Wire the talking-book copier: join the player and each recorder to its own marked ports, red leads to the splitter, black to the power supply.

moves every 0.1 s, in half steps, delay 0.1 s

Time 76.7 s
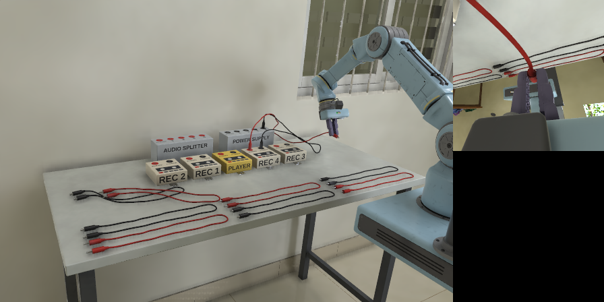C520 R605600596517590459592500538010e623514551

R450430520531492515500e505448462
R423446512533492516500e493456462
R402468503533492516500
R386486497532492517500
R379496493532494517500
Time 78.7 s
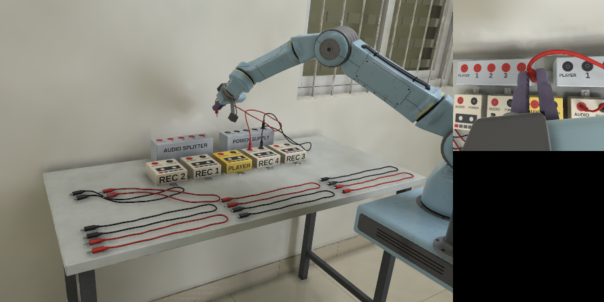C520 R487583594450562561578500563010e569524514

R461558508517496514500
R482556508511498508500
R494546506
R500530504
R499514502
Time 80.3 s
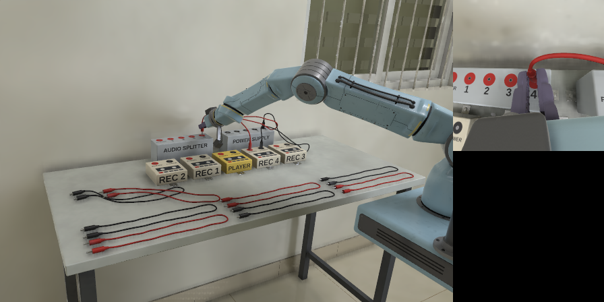C520 R479600596444550566576499565010e559541508

R500510500
R500514500
R502518501
R502516501
R502516501
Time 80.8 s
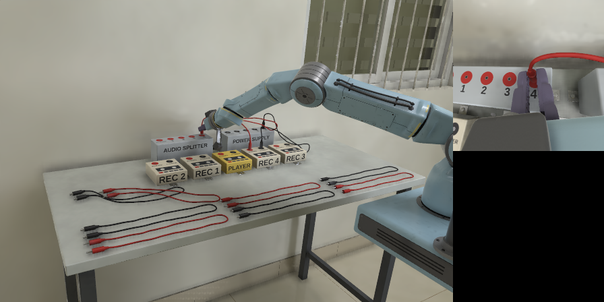C520 R479602595443549566576500565010e559543508

R502518501
R502520501
R502524501
R502526501
R502524501
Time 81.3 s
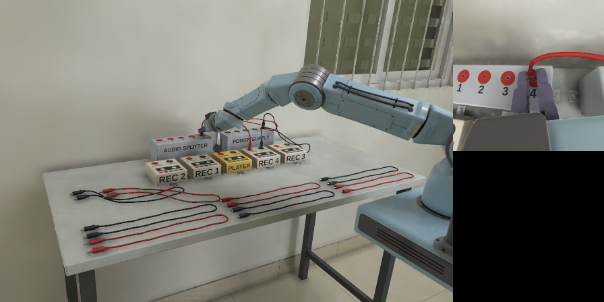C520 R479604595443549566576499566010e558544507

R501530503
R501534503
R496504503500500500500
R499504502496500498500
hold
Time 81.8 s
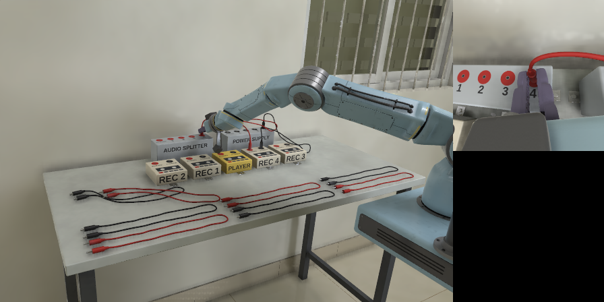C520 R479604595443549566576499565010e558544507

hold
hold
hold
R500500500
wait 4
R500500500500500500510
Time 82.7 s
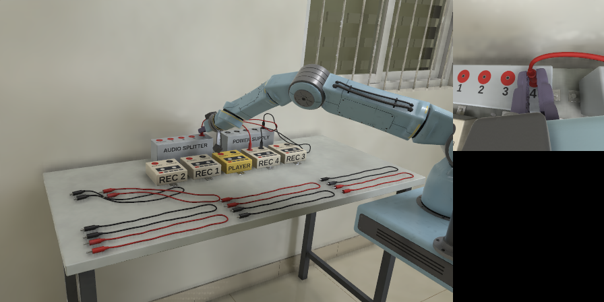C520 R479604595443549566576500565010e558544507

hold
hold
hold
R503500499
R506500494
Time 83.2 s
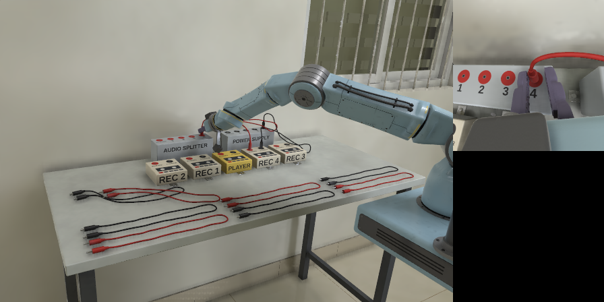C520 R479604595443549566576500566021e558544507

R511492488499502497500
R518474480496504495500
R523458474492508493500
R533446468487514491500
R544446469480522487500
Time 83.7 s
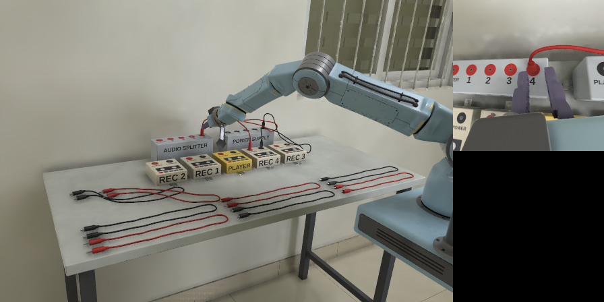C520 R483598591448554566578500562021e559536503

R558452473474530481500
R573468476468534480500
R587486475464536483500
R598498476461538483500
R600504475460538485500
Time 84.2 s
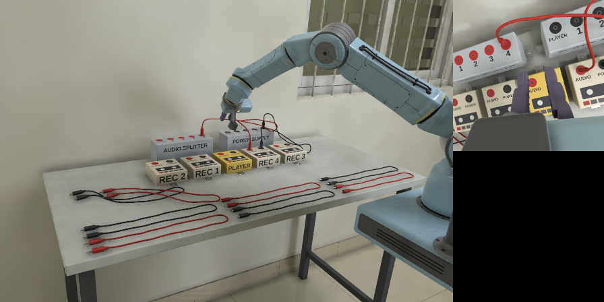C520 R502588583476577559593501537021e568516502

R601506473459538487500
R601504473459538491500
R601504473457538495500
R599504474458538498500
R600502472457538499500
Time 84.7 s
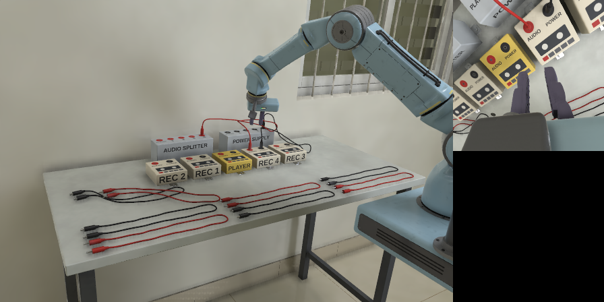C520 R529590576498595530600501502021e579505507

R598502471458538502500
R597504473459538505500
R592508473458538509500
R591512472459538512500
R591514475460538515500
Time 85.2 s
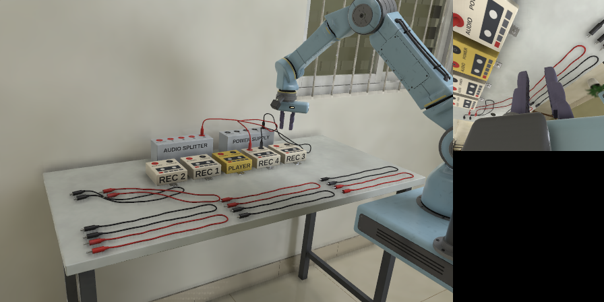C520 R557591567495599490593501465021e598494517

R590518474461538517500
R589520476463536518500
R589520476465538522500
R585520478468538526500
R584520480469536527500
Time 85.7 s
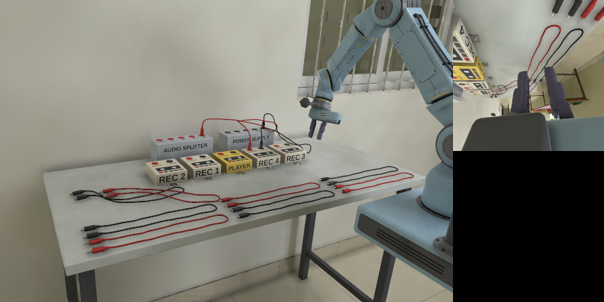C520 R578596560472590466578501437021e613491526

R584520480470536529500
R580518480473536529500
R570514484477532526500
R555510487483524523500
R539508492490516515500
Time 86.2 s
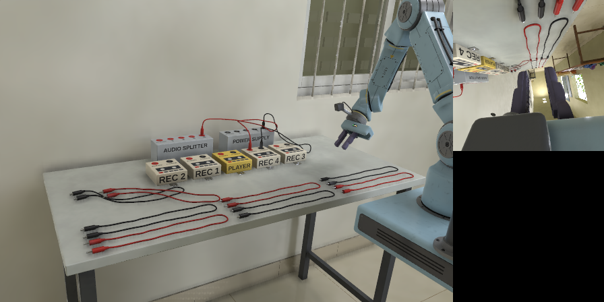C520 R599601555439569461554500416021e636493537

R523506495493510508500
hold
R502500501
hold
hold
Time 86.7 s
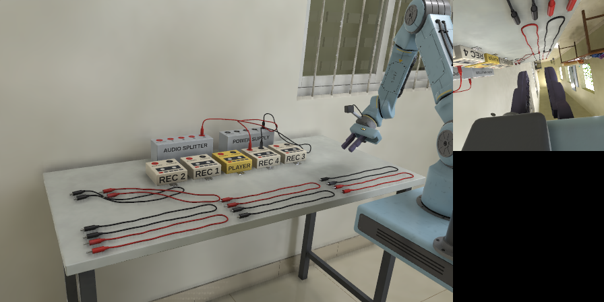C520 R603601554433564462549500413021e642495540

R495514493
R487532486
R475556475
R468574467
R466582466
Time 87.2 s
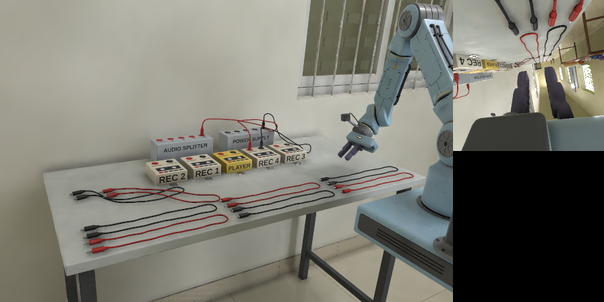C520 R599610551433564462549500413021e640499544

R472578471501502498500
R481562480
R488544489
R493528496
R498514499
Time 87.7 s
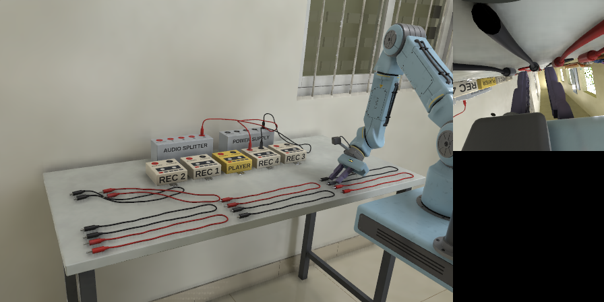C520 R593628545433564463548500412021e635514554

hold
hold
hold
R500500500500500500480
hold
hold
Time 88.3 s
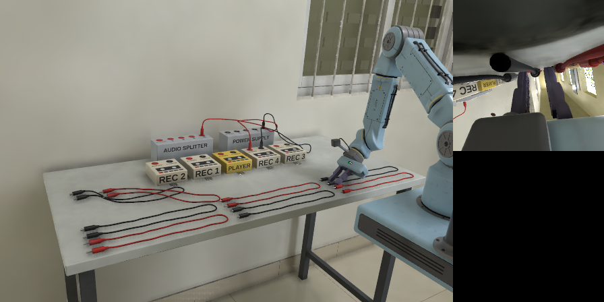C520 R593629545433564463548500412016e635515555

hold
hold
hold
R500496500
R499488502
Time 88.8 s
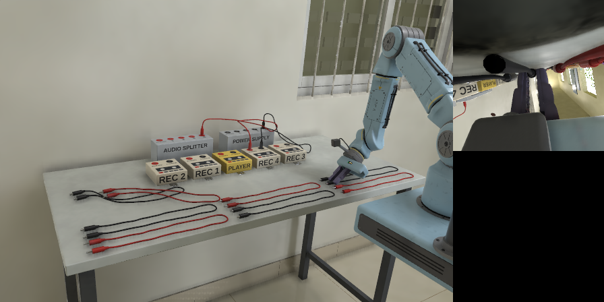C520 R593629545433564463548500412010e635515555

R498476504501498498500
R495462509502496496500
R493448517507490492500
R491440525510484485500
R486436533516476479500
